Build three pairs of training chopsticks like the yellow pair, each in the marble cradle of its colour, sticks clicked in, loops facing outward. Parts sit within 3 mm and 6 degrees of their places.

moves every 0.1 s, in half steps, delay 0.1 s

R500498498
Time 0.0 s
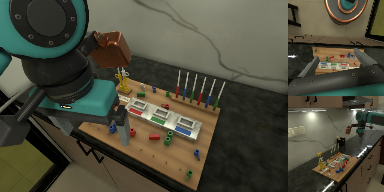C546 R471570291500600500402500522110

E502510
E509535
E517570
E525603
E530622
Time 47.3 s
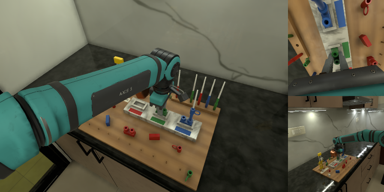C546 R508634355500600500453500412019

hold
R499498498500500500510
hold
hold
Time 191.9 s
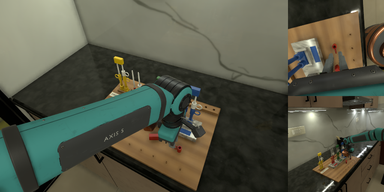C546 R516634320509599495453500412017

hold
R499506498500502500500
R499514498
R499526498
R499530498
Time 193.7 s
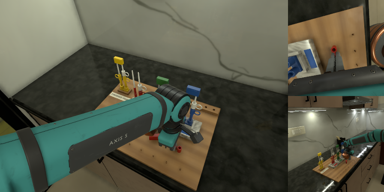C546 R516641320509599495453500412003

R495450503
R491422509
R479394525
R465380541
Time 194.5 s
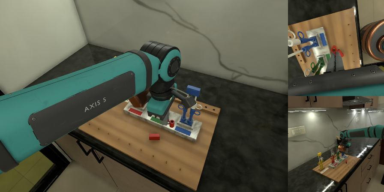C546 R508612331509599495452500412003

R436388580
R433392582
R428402589
R423412596
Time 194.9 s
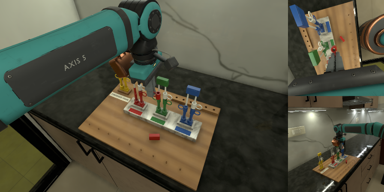C546 R499595343509599495452500412003

R419426603
R419438603
R425464593
R435494578
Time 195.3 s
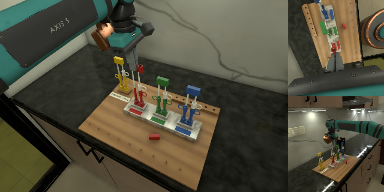C546 R486582360509599495452500412003

R458524552
R476536527
R490532507
R496518500
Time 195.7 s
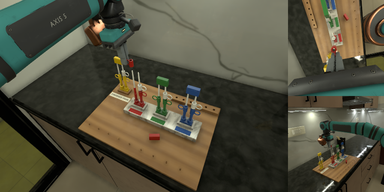C546 R477584371509599495452499412003

hold
hold
R499498498
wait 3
R499502498500502500500
R499508498
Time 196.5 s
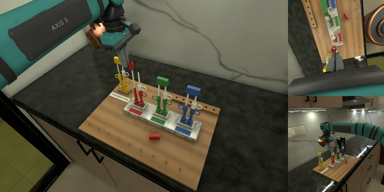C546 R477586371509599495453500412003

R499524498
R499540498
R499564498
R499582498
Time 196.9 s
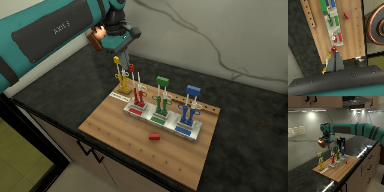C546 R477590371509599495452500412003

R499588498
R499582498
R497570499
R497558499
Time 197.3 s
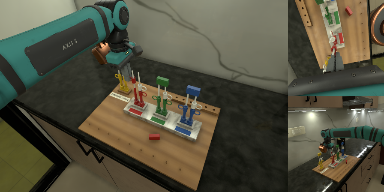C546 R477604371509599495452499412003

R497548499
R499540498
R498530496
R499522498
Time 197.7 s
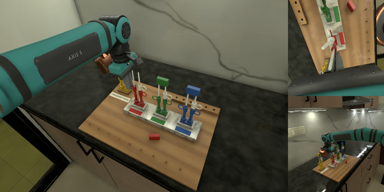C546 R477614372509599495452500412003

hold
hold
hold
hold
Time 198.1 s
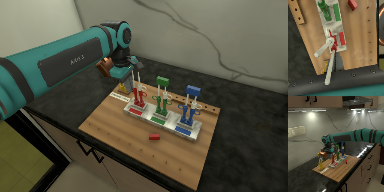C546 R477617371509599495452500412003

R497498499500500500511
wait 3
R498496496
hold
hold
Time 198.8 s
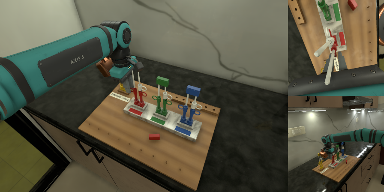C546 R477617372509599495452499412014

hold
R499490498
R499478498
R499450498
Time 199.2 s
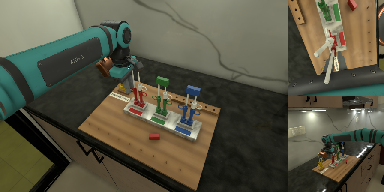C546 R477617371509599495452499412014

R497422499
R497388499
R499366498
R502354495
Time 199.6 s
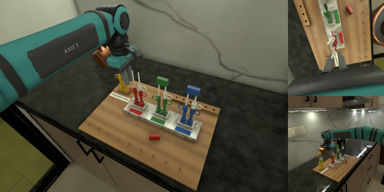C546 R477606371509599495452500412014

R506360483500496500510
R523404451500484504500
R542458418501472506500
R555516393502466508500
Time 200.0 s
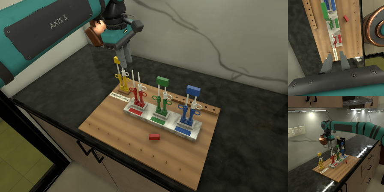C546 R479582367508600495456499410024

R559554389501464506500
R554582397500466506500
R548600408502470506500
R543610416502474506500
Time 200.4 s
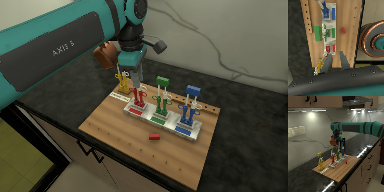C546 R490592349504600498476499403024

R539614419501476504500
R535618426501476504500
R533620434502478502500
R525614449502484502500
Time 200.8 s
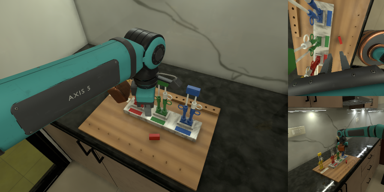C546 R496610337501600499489499401024

R515604465502488502500
R507584482
R502564490
R500536496
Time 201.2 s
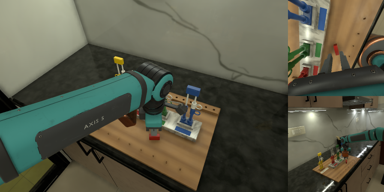C546 R500630330500600500498500400024

R498518498
hold
hold
hold
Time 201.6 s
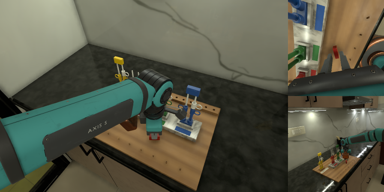C546 R500634330500600500498500400024

R498504498
R498514498
R498524498
R498528500
R498526500
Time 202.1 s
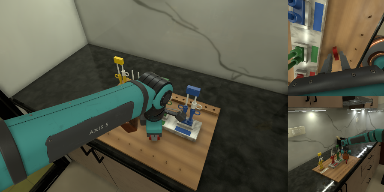C546 R500636330500600500498500400024

R498518500
R498510498
hold
hold
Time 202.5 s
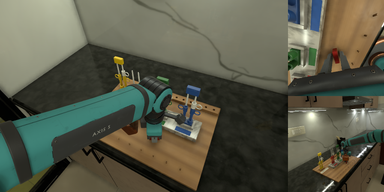C546 R500641330500600500498500400024

R498496498500500500476
hold
hold
hold
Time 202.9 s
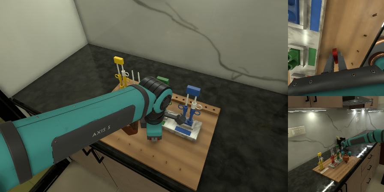C546 R500641330500600500498500400012

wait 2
R498490500
R498478500
R498448500
R498418498
R496382500
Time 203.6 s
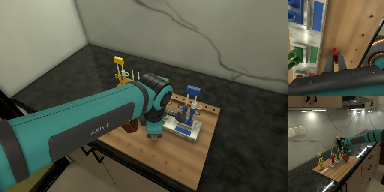C546 R500638330500600500498500400012

R494360508500504498500
R487354530500512498500
R477360555498520500500
R465376580500528500500
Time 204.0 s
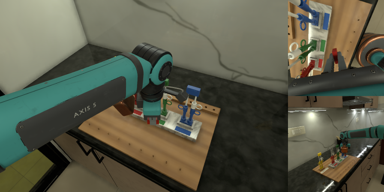C546 R499616331500600500496500400012

R459386597500534500500
R454394604500538500500
R455400605500538500500
R458410600500536500500
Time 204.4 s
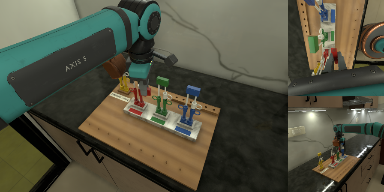C546 R492594349500600499474499403012

R462426590502532499500
R469454573503526501500
R475482556503520501500
R485500533500512500500
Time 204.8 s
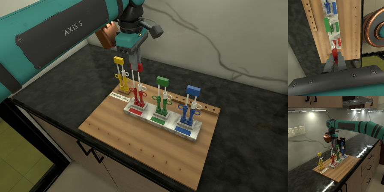C546 R487582364500600500457500410012

R490504516500506500500
R496502505
hold
hold
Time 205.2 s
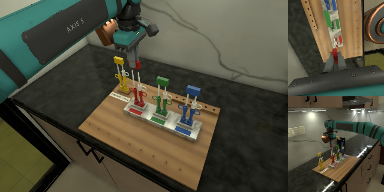C546 R485583367500600500454500411012

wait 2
R496506497500502500500
R496514497499504498500
R496520497
R497518499
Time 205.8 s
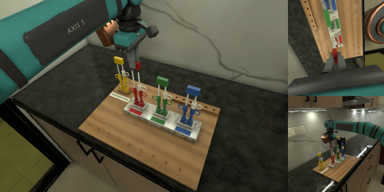C546 R485584367500600500453500412012

R497516499500500500500
R497516499
R497518499
R499520498
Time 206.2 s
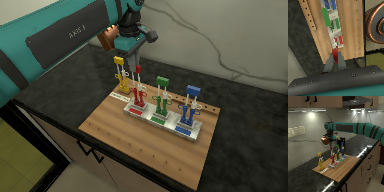C546 R485587367500600499452499412012

R498520496
R498518496
R496512497
R497508499
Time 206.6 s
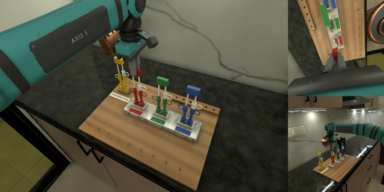C546 R485591367500600499452499412012

hold
hold
hold
R499498498500500500510
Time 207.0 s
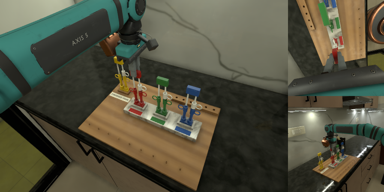C546 R485593367500600499452500412012

R499498498500500500509
hold
hold
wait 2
R497486499
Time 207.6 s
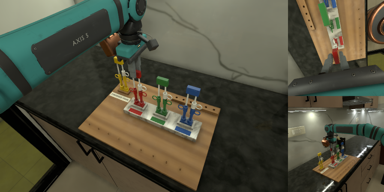C546 R485593367500600499452499412021

R497472499500500500540
R497452499500500500540
R497436499500500500540
R496426497500500500528
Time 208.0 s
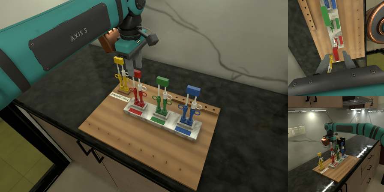C546 R485588367500600499452499412053

R496422497
R497436499
R499452498
R499474498
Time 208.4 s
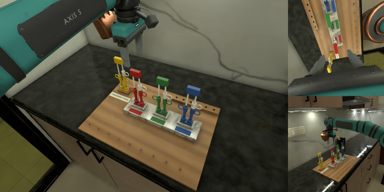C546 R485577367500600499452499412070

hold
hold
hold
hold
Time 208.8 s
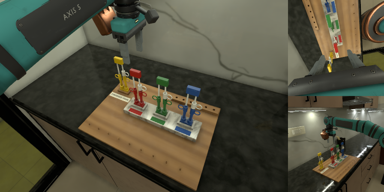C546 R485575367500600499452499412070

hold
hold
hold
hold
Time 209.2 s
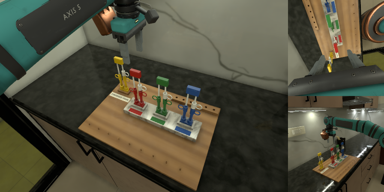C546 R485575367500600499452499412070

hold
hold
hold
hold
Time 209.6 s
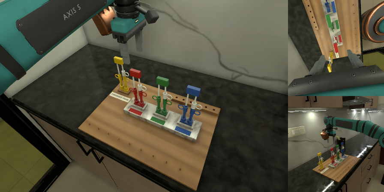C546 R485575367500600499452499412070

done
